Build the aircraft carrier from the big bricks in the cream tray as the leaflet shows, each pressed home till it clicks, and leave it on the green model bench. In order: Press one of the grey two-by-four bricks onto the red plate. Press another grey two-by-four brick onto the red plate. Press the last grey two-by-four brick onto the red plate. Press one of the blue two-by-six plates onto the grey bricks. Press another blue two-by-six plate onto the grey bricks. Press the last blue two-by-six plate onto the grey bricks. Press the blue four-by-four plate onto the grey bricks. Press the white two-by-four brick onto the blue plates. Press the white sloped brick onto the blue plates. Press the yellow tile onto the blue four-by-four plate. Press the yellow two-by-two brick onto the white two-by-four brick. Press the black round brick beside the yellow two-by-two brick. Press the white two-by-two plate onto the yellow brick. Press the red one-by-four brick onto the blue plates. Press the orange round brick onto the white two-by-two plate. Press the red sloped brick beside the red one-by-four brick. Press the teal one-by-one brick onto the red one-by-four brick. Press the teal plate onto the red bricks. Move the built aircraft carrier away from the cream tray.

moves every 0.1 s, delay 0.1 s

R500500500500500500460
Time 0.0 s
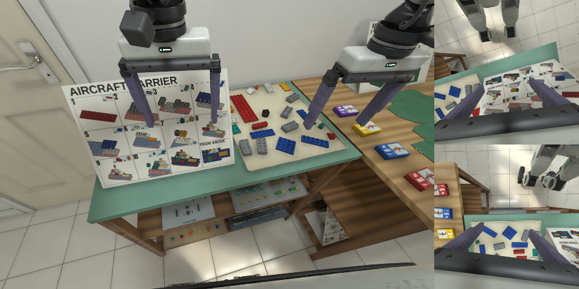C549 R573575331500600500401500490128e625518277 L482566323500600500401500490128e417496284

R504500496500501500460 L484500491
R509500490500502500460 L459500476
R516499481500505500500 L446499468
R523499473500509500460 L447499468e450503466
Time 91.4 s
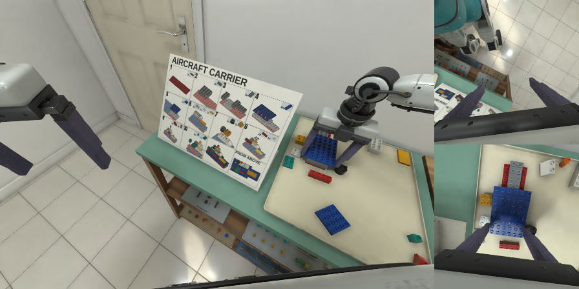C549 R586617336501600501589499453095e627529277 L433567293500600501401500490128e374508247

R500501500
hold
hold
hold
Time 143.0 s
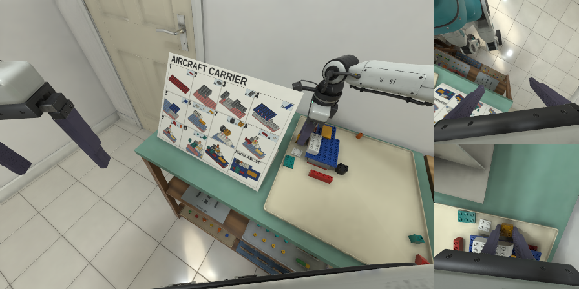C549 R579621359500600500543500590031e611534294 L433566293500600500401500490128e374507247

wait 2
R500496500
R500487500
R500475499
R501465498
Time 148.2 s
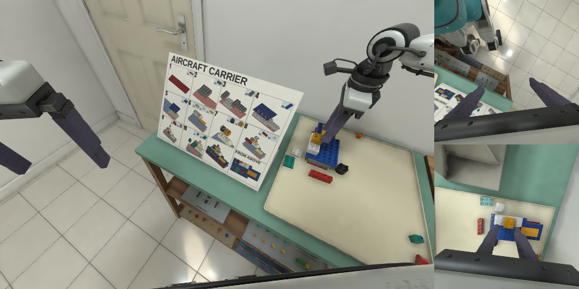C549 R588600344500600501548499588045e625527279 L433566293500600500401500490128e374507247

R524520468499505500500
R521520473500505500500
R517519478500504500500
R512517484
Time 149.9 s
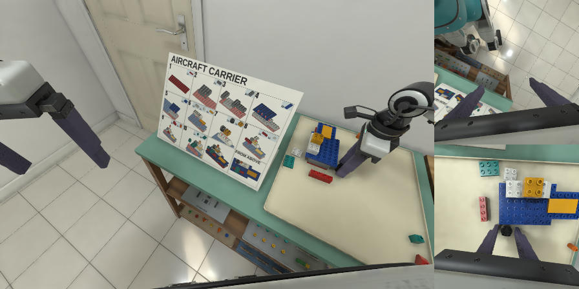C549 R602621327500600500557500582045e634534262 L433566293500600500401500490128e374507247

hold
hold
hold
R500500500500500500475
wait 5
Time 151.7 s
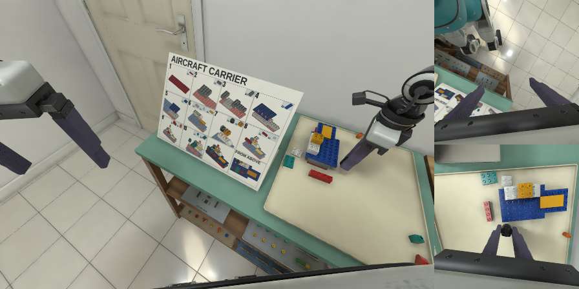C549 R599609325500600501570500572030e635533260 L433566293500600500401500490128e374507247

R479491492500530500500
R478492498500531500500
R479493507500531500500
R483494516500531500500
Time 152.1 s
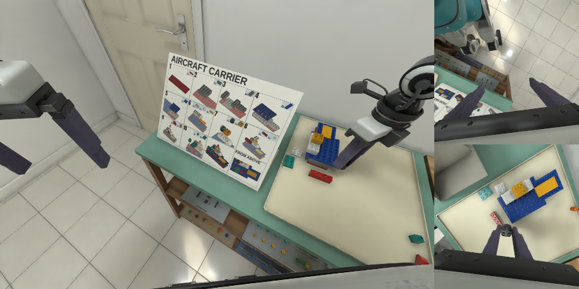C549 R590605322500600500594499534030e634531262 L433566293500600500401500490128e374507247

R487495521500531501500
R490496524500530501500
R491497525500530500500e487491522
R491499524501528500500e486493522
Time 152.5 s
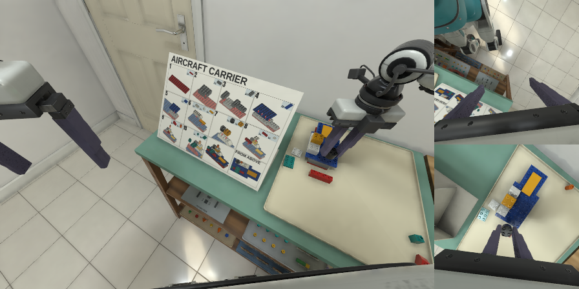C549 R584602331500600500599500487030e630529272 L433566293500600500401500490128e374507247

R492502524501523500500
R495508518501515500500
R497511510501507500500
R499509503
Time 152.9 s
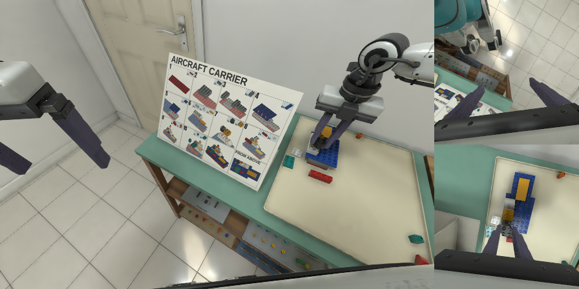C549 R580604340500600500589500454030e624527280 L433566293500600500401500490128e374507246

hold
hold
hold
R500500500
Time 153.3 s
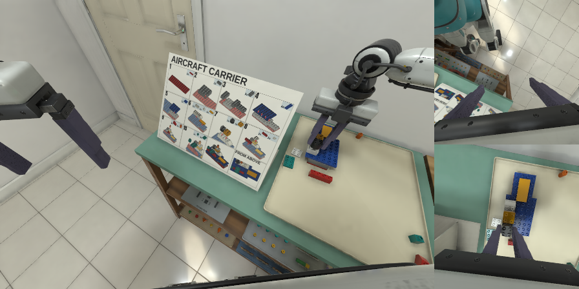C549 R580606341500600500588500453030e624528281 L433566293500600500401500490128e374507247

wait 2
R501501502500499500500
R503503503
R502504502
R501504501
R500506500
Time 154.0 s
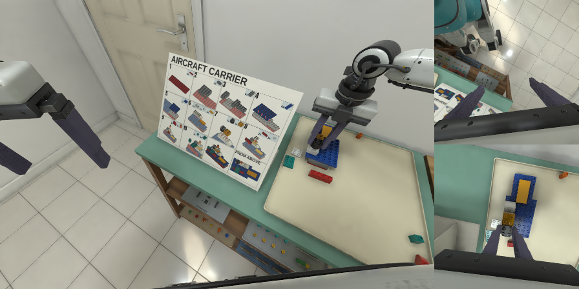C549 R581607342500600500588500453030e624528281 L433566293500600500401500490128e374507247

R500509500
R500512500
R501513499
R500512500
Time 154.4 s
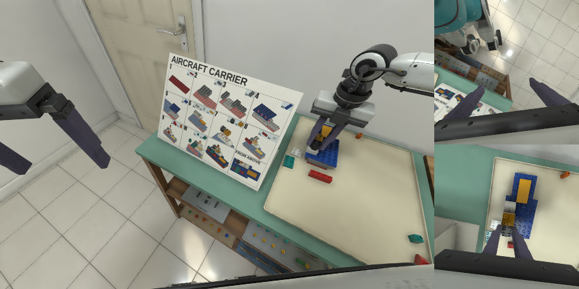C549 R581608342500600501588500453031e624529282 L433566293500600500401500490128e374507247

hold
R501507500
R501502499
hold
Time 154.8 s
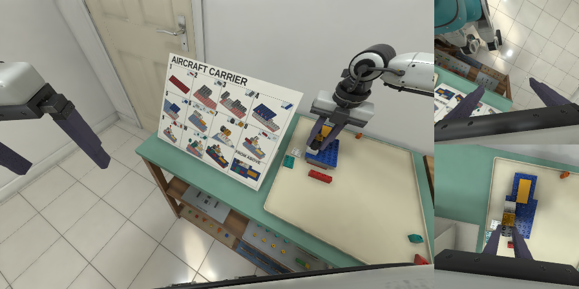C549 R581608342500600500588500453031e623529282 L433566293500600500401500490128e374507247

R500501500
hold
hold
hold
R500501500499499500510
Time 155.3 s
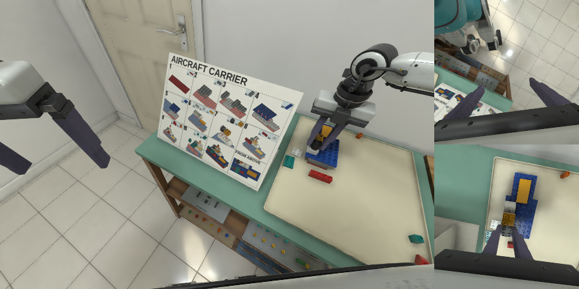C549 R581608342500600500588500453031e624529281 L433566293500600500401500490128e374507247

R500501500499499500509
R500501500500500500500
hold
hold
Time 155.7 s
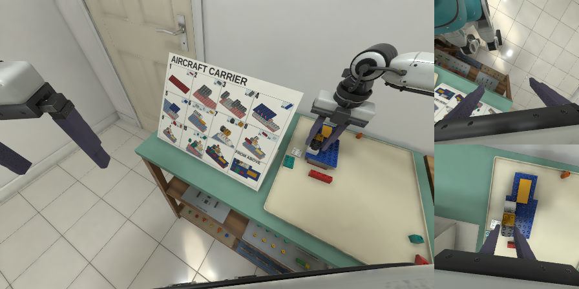C549 R581608342500600500589500454040e623529281 L433566293500600500401500490128e374507247

hold
R500495500
R500487501
R500482507500494500500
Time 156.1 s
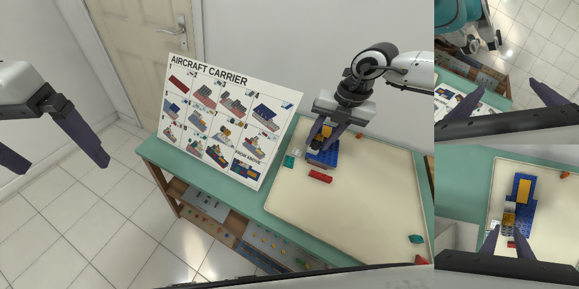C549 R581607342500600500589500454040e623529281 L433566293500600500401500490128e374507246

R501482518500484500500
R502487525500475500500
R503493527500471500500e484495518
R502498527500469499500
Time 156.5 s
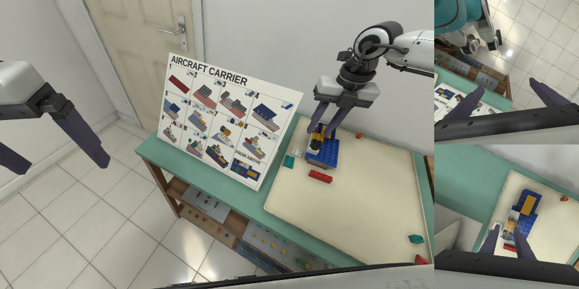C549 R581600350500600500598500480040e620527285 L433566293500600500401500490128e374507246

R499499528501468500500
R495500517501468500500
R488501498501468500500
R484501484501468500500
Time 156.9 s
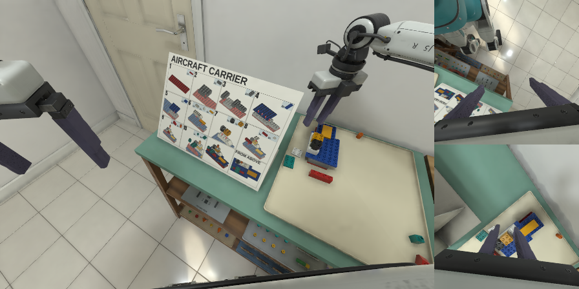C549 R581600359500600500597500522040e613526292 L433566293500600500401500490128e374507246

R485502478500468500500
R486506477500469500500
R487512477500469500500
R490518482500475500500e505502495
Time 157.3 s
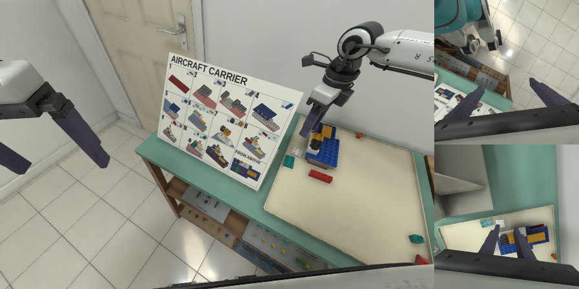C549 R573602349500600501571500570040e616527289 L433566293500600500401500490128e374507247

R494524489499486500500e502505498
R497525495499494500500e500509501
R499520498e499508502
R500511500e500502500
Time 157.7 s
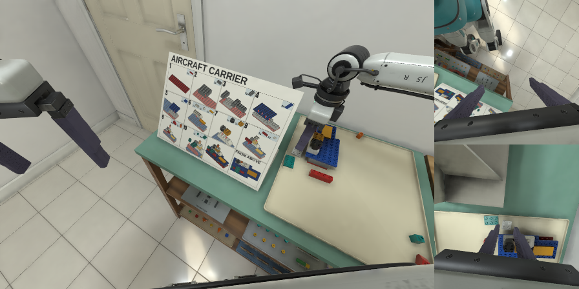C549 R571612345500600500556500583040e618530288 L433566293500600500401500490128e374507246

R501505500
hold
R500500500
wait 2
R501504501
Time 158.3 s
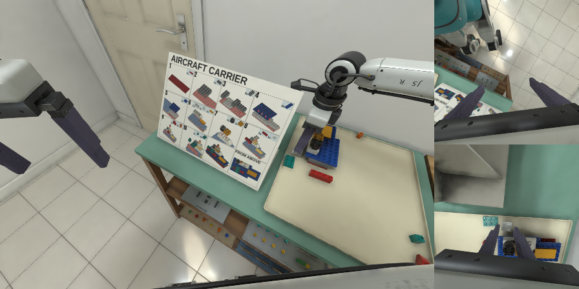C549 R571613345500600500556500583040e617530288 L433565293500600500401500490128e374507246

R502508502
R502510502
R500511501
R500511500
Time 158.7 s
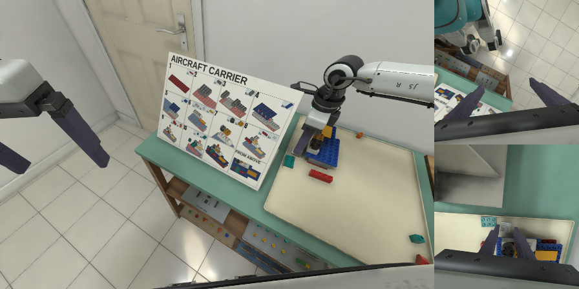C549 R572616346500600500556500583040e617531289 L433565293500600500401500490128e374507246

R500509500
R500505500
hold
hold
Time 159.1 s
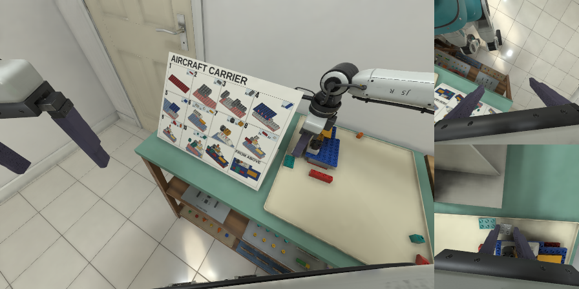C549 R572620346500600500556500583040e617533289 L433565293500600500401500490128e374507246

hold
hold
R500500500500500500474
hold
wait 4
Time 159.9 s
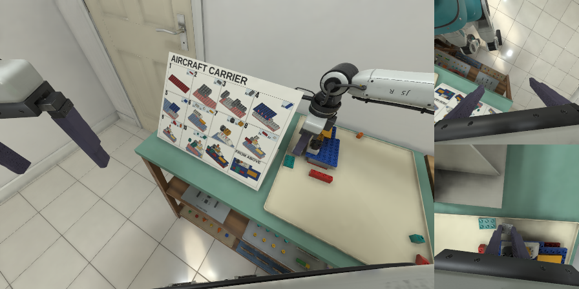C549 R572620346500600500556500583025e617533289 L433565293500600500401500490128e374507247

R500495500
R500487500
R500477500
R500467500
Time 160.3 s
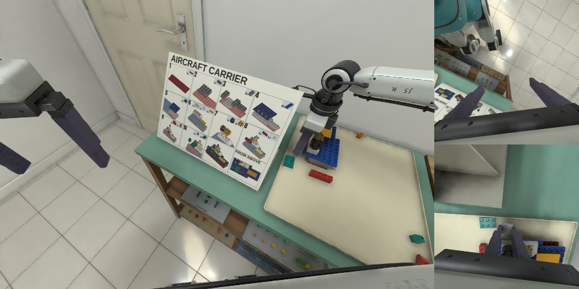C549 R572617346500600500556500583025e617532289 L433565293500600500401500490128e374507246

R504459500500498500500
R509455502500496500500
R517460505499494500500
R527471507499494500500
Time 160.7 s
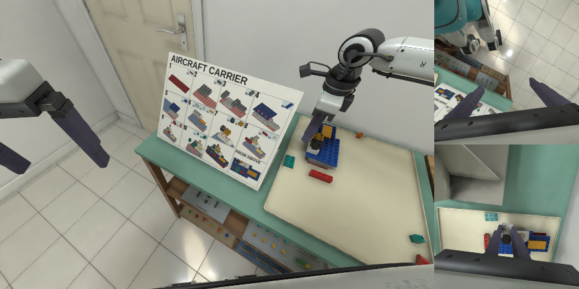C549 R573600346500600501553499585025e619527286 L433565293500600500401500490128e374507247

R528490507500495500500
R519510504500497500500e503500497
R509519503e500503501
R503517502
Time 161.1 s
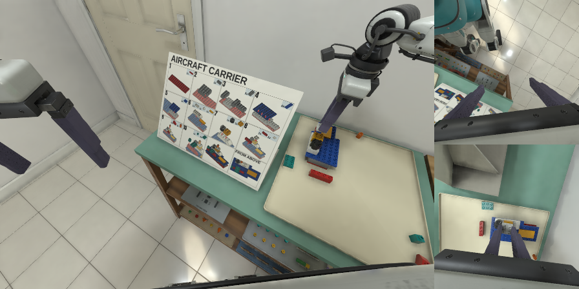C549 R583595349499600500547501588025e621525284 L433565293500600500401500490128e374507247

R501511500
R500504499
hold
hold
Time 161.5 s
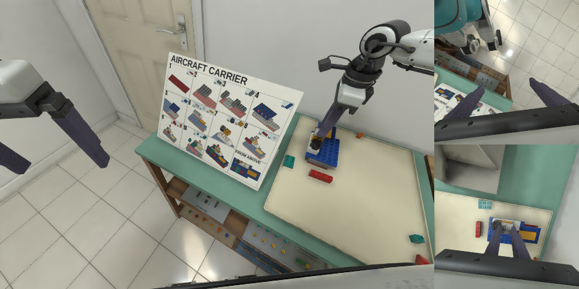C549 R584600349500600500547500588025e621527284 L433566293500600500401500490128e374507247

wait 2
R500501500500499500500
R500503500
R501504500
R501504500
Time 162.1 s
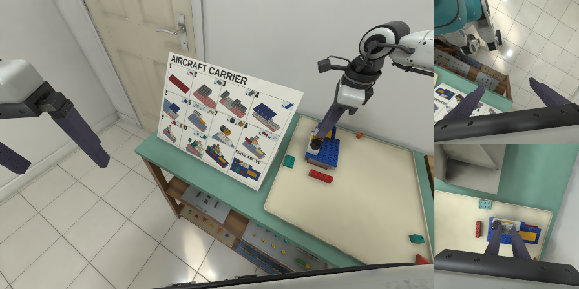C549 R584601349500600500546500589025e621527284 L433566293500600500401500490128e374507247

R500507500
R500509500
R500512500
R500514499
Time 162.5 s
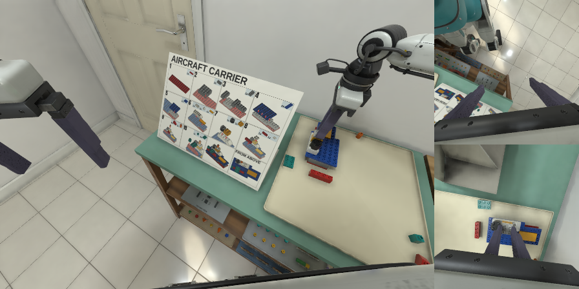C549 R585602349500600500546500589025e621528284 L433566293500600500401500490128e374507247

R501514499
hold
R501506499
R501502499
R501501499
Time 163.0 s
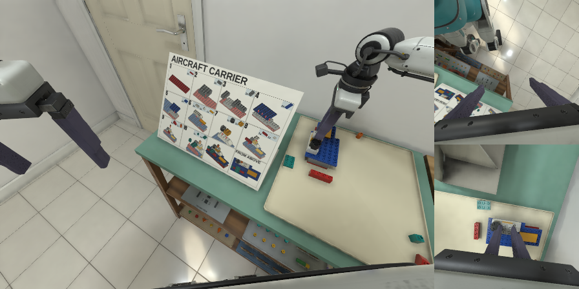C549 R584603349500600501546500589025e621528284 L433566293500600500401500490128e374507247

hold
R501501499
hold
hold
R501501499499500499510
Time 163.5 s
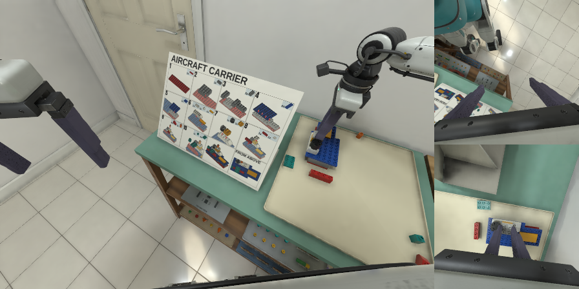C549 R584603349499600501546500589025e622528283 L433565293500600500401500490128e374507247

R501501499499500499508
hold
hold
hold
hold
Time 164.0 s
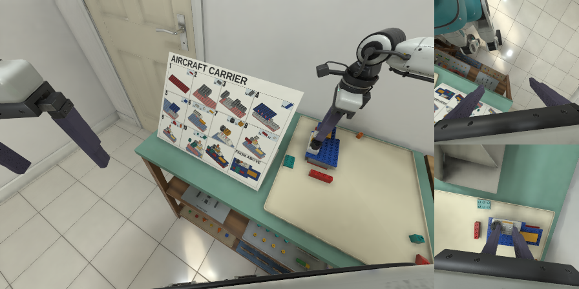C549 R585603349500600500546500589033e621528283 L433566293500600500401500490128e374507247

R499495500
R499488498
R498486488
R498490473500499500500
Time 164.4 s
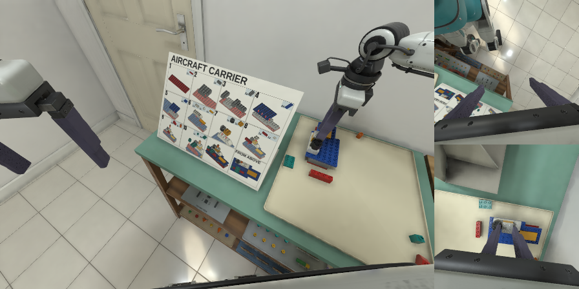C549 R584600348500600500546500589033e622527283 L433566293500600500401500490128e374507246

R497496462
R496502455500499500500
R496510456
R496518461499499500500
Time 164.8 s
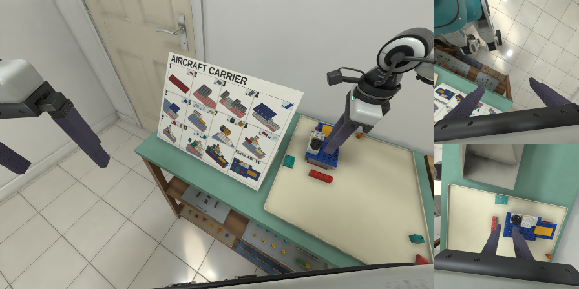C549 R583599331501600501545499589033e629528273 L433566293500600500401500490128e374507247

R497524472499498500500
R498526485499499501500e503503493
R499523494
R500517499
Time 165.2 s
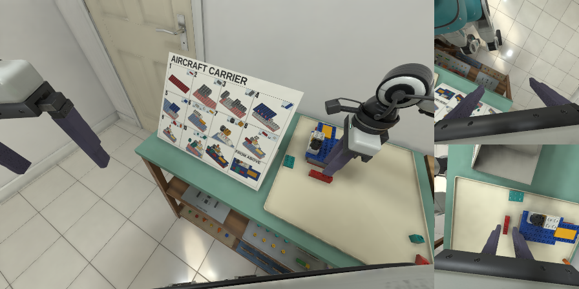C549 R582610320500600500543500590033e633531266 L433566293500600500401500490128e374507247

R500511499
R500504500
R500501500
hold
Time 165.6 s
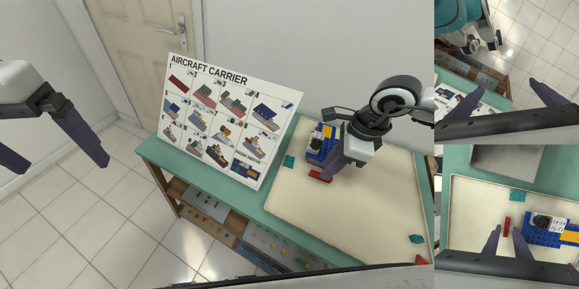C549 R582614320500600500544500590033e633532266 L433566293500600500401500490128e374507247

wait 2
R500509500
R500518501
R500517501
R500511500
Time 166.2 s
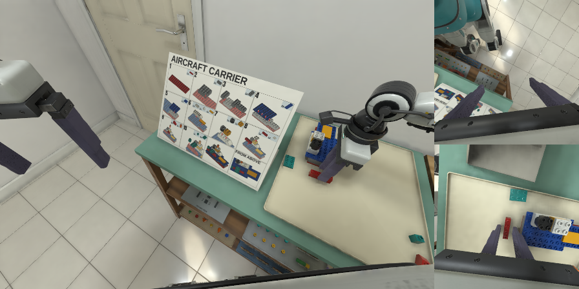C549 R582618320500600500544500590033e632533267 L433566293500600500401500490128e374507247

R500505500
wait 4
R500500500500500500467
hold
hold
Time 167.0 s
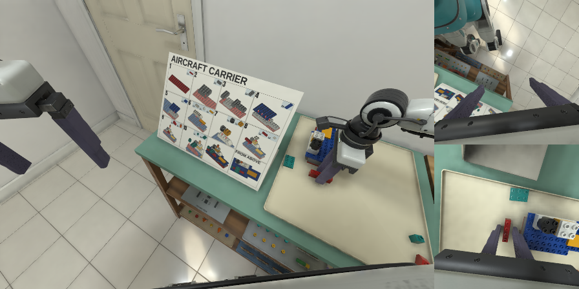C549 R582621320500600500544500590033e632534267 L433566293500600500401500490128e374507247

hold
hold
hold
R500496500
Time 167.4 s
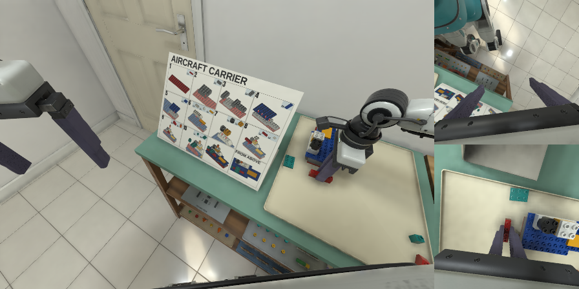C549 R582621320500600500544500590015e632534267 L433566293500600500401500490128e374507247

R500488500
R499478501500497500500
R499471502500491500500
R498471503500483500500
